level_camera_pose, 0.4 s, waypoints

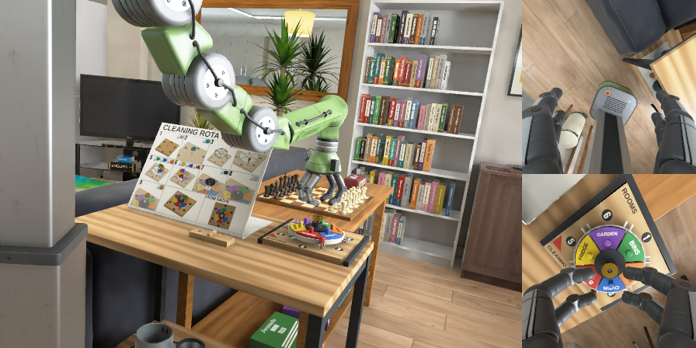R 189 310 1150, 0 100 0, 86 0 52, 34, tips 19 -25 130, 18 25 131, -18 25 131, -18 -25 131. L -628 231 1029, -1 100 0, 89 0 45, 126, tips 18 74 147, 18 -74 147, -18 -74 147, -18 74 147. Base. Camera 422, 2 20 98, 100 -9 0
R547577537500600500586500552034t500500500i500500500m500500500r500500500 L343558507499600500589500545126t500500500i500500500m500500500r500500500 B500500500

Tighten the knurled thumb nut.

R543567533500600500586500551034t500500501
